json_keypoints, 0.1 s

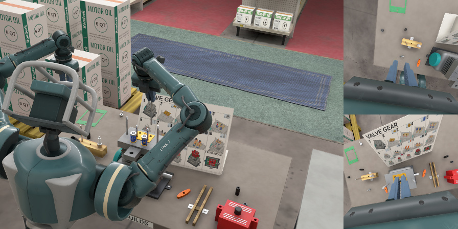R 470 -116 396, 35 0 -94, -1 -100 0, 5. L 479 282 342, 1 0 -100, 1 -100 0, 18. Base. Camera -722 -667 1165, 79 31 -54, 39 -92 5
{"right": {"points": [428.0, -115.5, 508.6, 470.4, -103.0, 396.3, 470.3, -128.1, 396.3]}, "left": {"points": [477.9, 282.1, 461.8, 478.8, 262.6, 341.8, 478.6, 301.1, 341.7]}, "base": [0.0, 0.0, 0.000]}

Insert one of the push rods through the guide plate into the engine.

{"right": {"points": [428.0, -115.5, 501.6, 470.4, -105.6, 389.3, 470.3, -125.6, 389.3]}, "left": {"points": [477.9, 282.1, 461.7, 478.8, 262.6, 341.8, 478.6, 301.1, 341.7]}, "base": [0.1, -0.1, 0.000]}
